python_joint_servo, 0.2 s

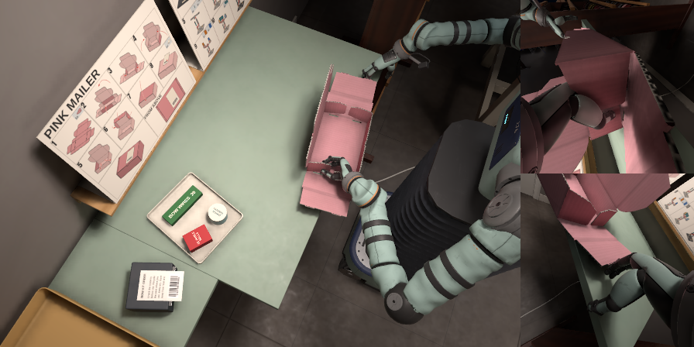R joints 9 52 -20 115 69 -67 18, 409 -263 32, 0 0 -100, 82 57 0, 57, tips 13 4 104, 16 73 106, 4 75 105. L joints 22 48 -54 115 8 -39 0, 440 129 24, 76 12 -64, -19 98 -4, 0, tips 11 -37 101, 18 -47 105, 3 -46 104. Torso joints 299. Base. Camera 398 684 1178, 17 -36 -92, -90 -44 1
right.servo_j([0.155, 0.908, -0.353, 2.000, 1.200, -1.173, 0.310])
right.gripper.move(0.057)
right.move_thumb(0.013, 0.004, 0.104)
right.move_index(0.016, 0.073, 0.106)
right.move_middle(0.004, 0.075, 0.105)
left.servo_j([0.375, 0.841, -0.937, 2.010, 0.147, -0.675, -0.005])
left.gripper.move(0.000)
left.move_thumb(0.011, -0.037, 0.101)
left.move_index(0.018, -0.047, 0.105)
left.move_middle(0.003, -0.046, 0.104)
torso.move(0.299)
base.move(0.000, 0.000, 0.000)

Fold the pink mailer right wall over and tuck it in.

right.servo_j([0.220, 0.911, -0.394, 2.066, 1.235, -1.248, 0.367])
right.gripper.move(0.058)
right.move_index(0.017, 0.075, 0.105)
right.move_middle(0.003, 0.074, 0.105)
left.servo_j([0.361, 0.831, -0.932, 1.994, 0.113, -0.656, -0.010])
left.move_thumb(0.015, -0.055, 0.092)
left.move_index(0.016, -0.030, 0.097)
left.move_middle(0.004, -0.041, 0.101)
